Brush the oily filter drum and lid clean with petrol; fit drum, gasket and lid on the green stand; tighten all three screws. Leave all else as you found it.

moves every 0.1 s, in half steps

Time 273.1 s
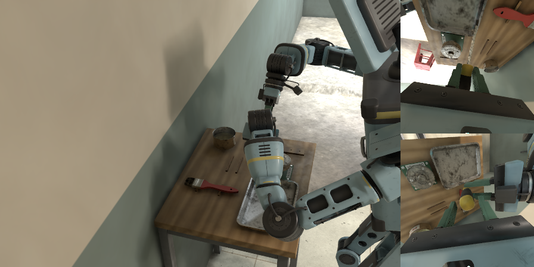C535 R543698543474583451479446419050e604670629 L539714534508584553406488533026e543705438

R525436550494510497500e544468532 L469508479492522513500
R528446562487522492497 L441514459484542526500
R524478570477542489500 L428516451481552534500
R522516572470558484500 L426520451481554534500
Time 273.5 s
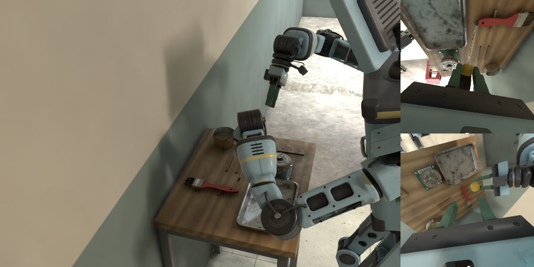C535 R549688556469580449462440429047e617666638 L529717527506590543421478557026e541700435

R518532571464564483500 L426520451479554533500
R518534573464566483495 L424524451479554535500
R518536573464566483500 L422530451481554536500
R518534573464566483500 L422536451481554536500
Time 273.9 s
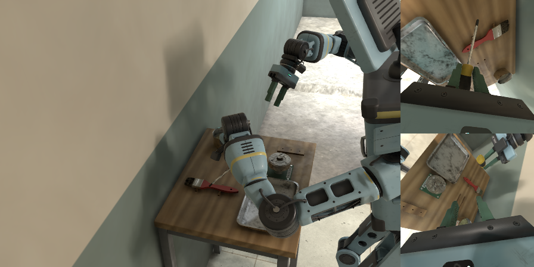C535 R553695572453571448429434474042e639672646 L513723517497596528457474586026e539693432

R518534573464564483500 L424542453481552534500
R518534575464564483496 L424546453479552533500
R518536575464566483500 L424550455481552534500
R517536577464566481500 L426550455481552534500
